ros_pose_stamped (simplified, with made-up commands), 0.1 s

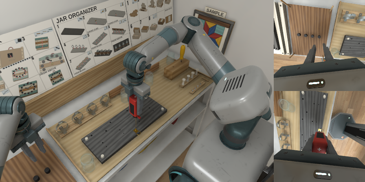R 461 -17 197, 0 0 -100, -100 1 0, 42. L 563 401 186, 0 0 -100, 26 -97 0, 31. Base. Camera 13 413 887, 52 -51 -68, -70 -71 0
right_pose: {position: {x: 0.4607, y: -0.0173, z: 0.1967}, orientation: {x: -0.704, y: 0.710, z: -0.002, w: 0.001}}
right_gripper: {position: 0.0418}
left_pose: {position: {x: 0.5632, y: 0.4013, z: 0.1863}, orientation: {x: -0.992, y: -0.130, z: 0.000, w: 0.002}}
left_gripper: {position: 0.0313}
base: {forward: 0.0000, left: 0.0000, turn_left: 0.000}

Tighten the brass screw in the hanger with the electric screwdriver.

right_pose: {position: {x: 0.4611, y: -0.0169, z: 0.1939}, orientation: {x: -0.704, y: 0.711, z: -0.002, w: 0.001}}
right_gripper: {position: 0.0014}
left_pose: {position: {x: 0.5630, y: 0.4014, z: 0.1863}, orientation: {x: -0.992, y: -0.130, z: 0.000, w: 0.002}}
